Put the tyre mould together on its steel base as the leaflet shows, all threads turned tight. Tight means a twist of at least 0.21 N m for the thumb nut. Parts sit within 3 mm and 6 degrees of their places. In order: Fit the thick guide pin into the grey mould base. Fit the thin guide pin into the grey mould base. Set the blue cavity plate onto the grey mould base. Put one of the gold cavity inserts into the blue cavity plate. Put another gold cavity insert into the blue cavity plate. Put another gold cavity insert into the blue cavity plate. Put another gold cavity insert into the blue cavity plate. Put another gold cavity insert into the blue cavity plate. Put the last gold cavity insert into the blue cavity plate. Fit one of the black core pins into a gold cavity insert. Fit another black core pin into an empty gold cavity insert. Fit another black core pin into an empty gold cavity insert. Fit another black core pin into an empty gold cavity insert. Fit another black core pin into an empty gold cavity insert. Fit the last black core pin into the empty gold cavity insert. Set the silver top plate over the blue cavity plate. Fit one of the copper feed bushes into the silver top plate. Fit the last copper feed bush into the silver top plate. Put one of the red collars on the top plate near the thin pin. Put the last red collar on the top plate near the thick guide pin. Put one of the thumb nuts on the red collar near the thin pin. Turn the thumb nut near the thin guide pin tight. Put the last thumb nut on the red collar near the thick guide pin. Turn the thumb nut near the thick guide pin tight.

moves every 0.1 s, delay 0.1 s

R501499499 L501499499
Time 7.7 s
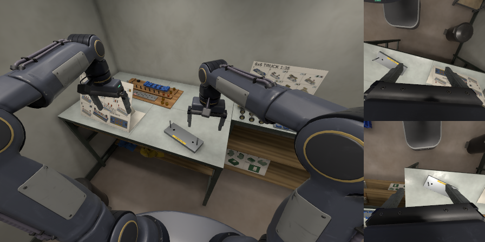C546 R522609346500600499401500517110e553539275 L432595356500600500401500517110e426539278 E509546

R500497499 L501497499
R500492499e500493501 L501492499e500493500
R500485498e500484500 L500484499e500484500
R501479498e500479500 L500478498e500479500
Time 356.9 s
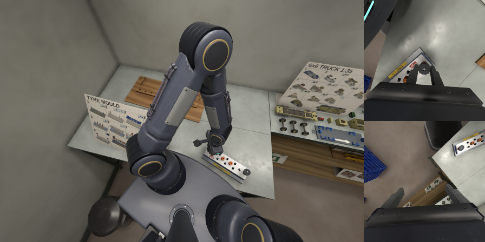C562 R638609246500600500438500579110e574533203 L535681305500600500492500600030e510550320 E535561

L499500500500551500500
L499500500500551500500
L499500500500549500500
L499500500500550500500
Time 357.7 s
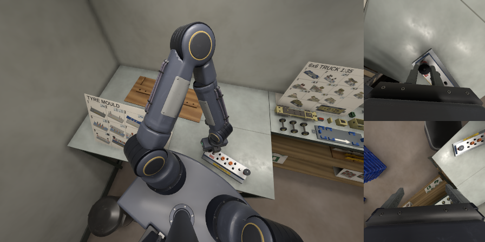C562 R638609246500600500438500579110e574533203 L535682305500600500599500513030e504557334 E535561

L499500500500550500500
L499500500500550500500e494510513
L499500500500551500500
L499500500500551500500
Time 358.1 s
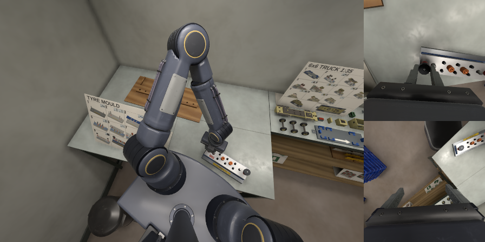C562 R638609246500600500438500579110e574533203 L535682305500600500581500442030e502561339 E535561

L499501500500551500500
L499501500500549500500
L500500500500537500500
L500500500500516500500
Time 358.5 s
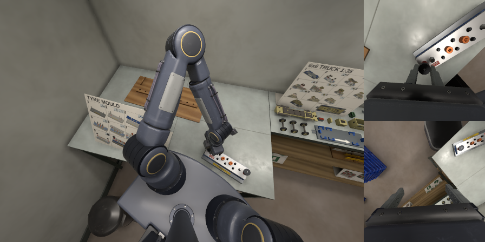C562 R638609246500600500438500579110e574533203 L535682305500600500521500402030e500564342 E535561

hold
hold
L499500500500500500500
hold
hold
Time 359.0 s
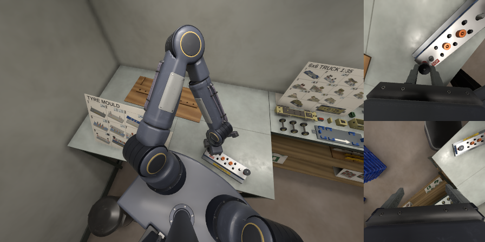C562 R638609246500600500438500579110e574533203 L535682305500600499513499401030e500564343 E535561

hold
L499500500500499500510
L499500500500499500509
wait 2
L499500499500497500500
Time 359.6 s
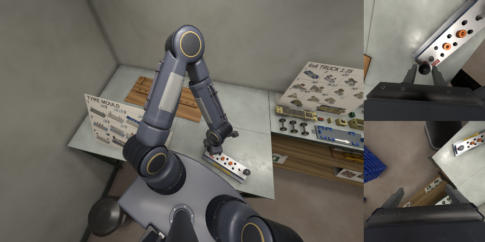C562 R638609246500600500438500579110e574533203 L535682305500600500513499401040e499564343 E535561

L499500499500481500500
L499500499500461500500
L499500499500450500500
L499499500501449500500
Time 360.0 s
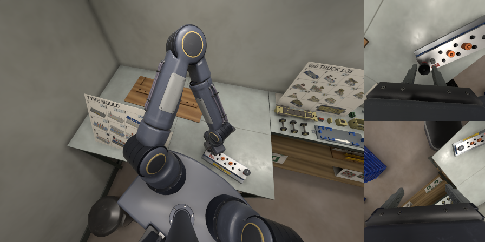C562 R638609246500600500438500579110e574533203 L535682305500600499550499413039e501563342 E535561

L499499500500450500500
L499499499500450500500
L499500499500449500500e504494492
L499500500500449500500
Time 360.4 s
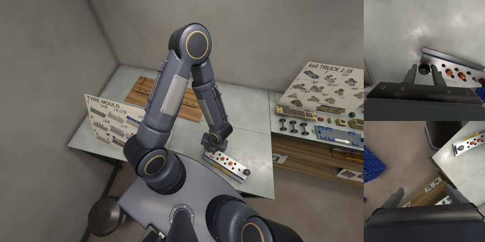C562 R638609246500600500438500579110e574533203 L535682305500600500596500472039e503559337 E535561

L499500500500449500500
L499499500500449500500
L499499500500449500500
L499499499500450500500
